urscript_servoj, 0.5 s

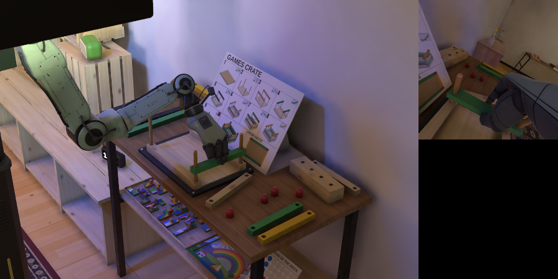R joints 3 14 91 -38 -95 87, 600 -153 90, 15 -3 -99, -6 -100 2, 9, tips 20 37 148, 21 76 150, 8 54 76, -13 52 67. Torso joints 745. Base. Camera -540 -1614 1289, 51 68 -52, 80 -60 0
servoj([0.0474, 0.2433, 1.5918, -0.6713, -1.6646, 1.5134])
rq_move(235)
set_thumb([0.020, 0.037, 0.148])
set_index([0.021, 0.076, 0.150])
set_middle([0.008, 0.054, 0.076])
set_ring([-0.013, 0.052, 0.067])
set_torso([0.745])
set_base([0.000, 0.000, 0.0000])

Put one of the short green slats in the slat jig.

servoj([0.0470, 0.2389, 1.5601, -0.6701, -1.6366, 1.5365])
rq_move(255)
set_thumb([0.023, 0.058, 0.142])
set_index([0.024, 0.055, 0.143])
set_middle([0.008, 0.055, 0.076])
set_base([0.000, 0.000, 0.0003])
